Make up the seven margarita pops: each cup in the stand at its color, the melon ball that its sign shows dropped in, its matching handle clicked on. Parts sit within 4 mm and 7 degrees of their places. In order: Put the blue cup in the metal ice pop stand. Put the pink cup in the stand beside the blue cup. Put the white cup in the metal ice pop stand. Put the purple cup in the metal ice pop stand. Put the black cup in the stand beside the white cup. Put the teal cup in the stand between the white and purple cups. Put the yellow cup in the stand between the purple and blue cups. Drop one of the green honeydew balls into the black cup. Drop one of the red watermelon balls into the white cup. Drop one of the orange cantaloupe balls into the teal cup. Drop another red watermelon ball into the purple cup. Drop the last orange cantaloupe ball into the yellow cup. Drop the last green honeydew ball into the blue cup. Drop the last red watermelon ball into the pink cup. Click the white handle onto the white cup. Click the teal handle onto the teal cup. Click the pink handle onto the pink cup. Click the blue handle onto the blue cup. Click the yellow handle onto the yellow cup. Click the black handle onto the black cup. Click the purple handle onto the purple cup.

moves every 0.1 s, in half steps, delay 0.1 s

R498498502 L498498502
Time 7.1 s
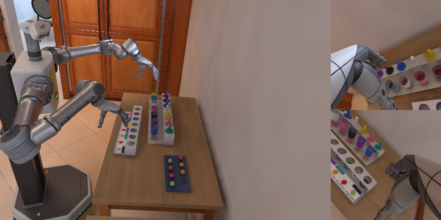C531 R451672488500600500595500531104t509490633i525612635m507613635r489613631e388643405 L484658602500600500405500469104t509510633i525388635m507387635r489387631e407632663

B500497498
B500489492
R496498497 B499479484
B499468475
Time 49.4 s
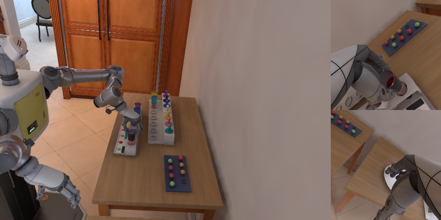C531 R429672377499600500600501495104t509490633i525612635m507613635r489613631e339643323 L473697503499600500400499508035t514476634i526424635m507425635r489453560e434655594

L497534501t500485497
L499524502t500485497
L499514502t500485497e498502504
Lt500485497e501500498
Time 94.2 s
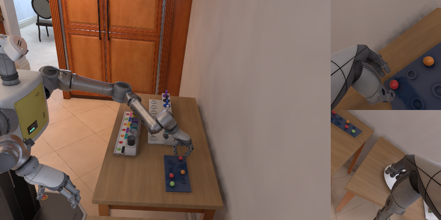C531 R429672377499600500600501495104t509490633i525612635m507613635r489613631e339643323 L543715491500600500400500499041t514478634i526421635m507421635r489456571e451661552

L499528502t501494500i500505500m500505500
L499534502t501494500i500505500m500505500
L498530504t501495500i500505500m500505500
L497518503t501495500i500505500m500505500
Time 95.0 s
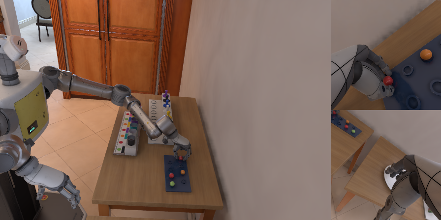C531 R429672377499600500600501495104t509490633i525612635m507613635r489613631e339643323 L543722491500600500400500499021t515468634i526431635m507431635r489456571e450665550

L499494502t500500499i500501500m500506500
L499480502t500496499i500502499m500502499
L496462505t501489497i499504498m500503497r500500498
L484440512t501487497i499505499r500500497
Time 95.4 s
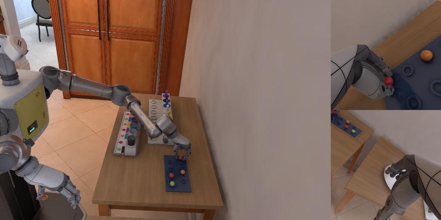C531 R429672377499600500600501495104t509490633i525612635m507613635r489613631e339643323 L543722491500600500400500499018t515468635i526433636m507435636r489456571e450664551

L470430524t501489497i499505499m500504498r500500497e500464544
L448440542t501490497i499506498r500500497e490468572
L430458558t501489497i499507498m500506498r500500497
L420474567t501487497i499508498r500500497
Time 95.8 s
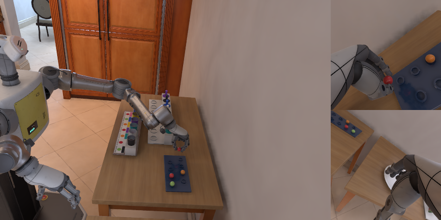C531 R429672377499600500600501495104t509490633i525612635m507613635r489613631e339643323 L537708496501600500400501499015t516465634i526434636m507434635r489456567e449658562

L416482570t501486496m500506498r500500497
L416484570t501486496r500499497
L416484570t501486495i498507497r500499497e454482587
L415484572t501486495
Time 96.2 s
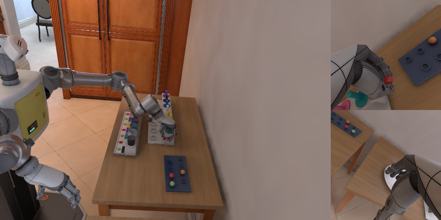C531 R429672377499600500600501495104t509490633i525612635m507613635r489613631e339643323 L520704510501600500400501499015t516465634i526434636m507435635r489456563e441657583

L415484572t501487496r500499498
L413484571t501487496
L413484571t501487496r499498499
L416484570t501487496
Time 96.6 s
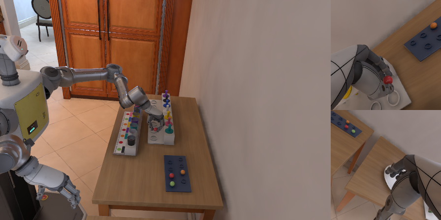C531 R429672377499600500600501495104t509490633i525612635m507613635r489613631e339643323 L505700523501600500400501499015t516465634i526434635m507435635r489455561e428653601

L416484570t501487496e427464566
L416484570t501487496e421456563
L417486568t501487496e416454561
L428492558t501487496
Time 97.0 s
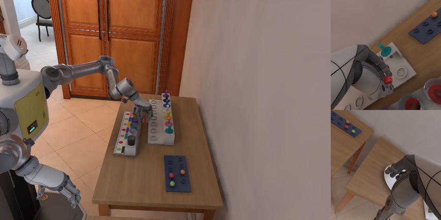C531 R429672377499600500600501495104t509490633i525612635m507613635r489613631e339643323 L485696539501600500400501499015t516465634i526434635m507435635r488453560e412645616

L445496543t501487496
L468512527t501487496
L485524513t501487496
L494518504t500487496
